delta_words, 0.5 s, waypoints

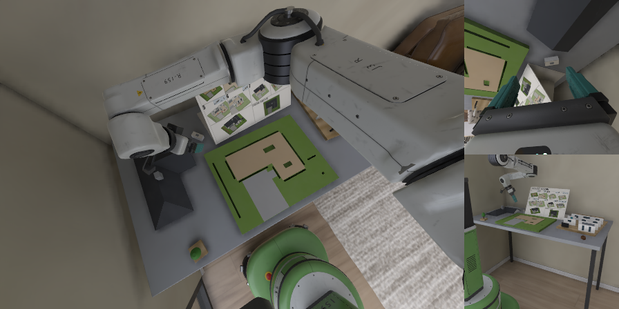R -155 478 232, 16 90 40, -92 0 38, 94. Base. Head -29 69. Camera 1404, 0 93 36, 100 0 0

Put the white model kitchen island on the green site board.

R right 1 down 47 away 29 cw 1 close 28 B500500500 E500500
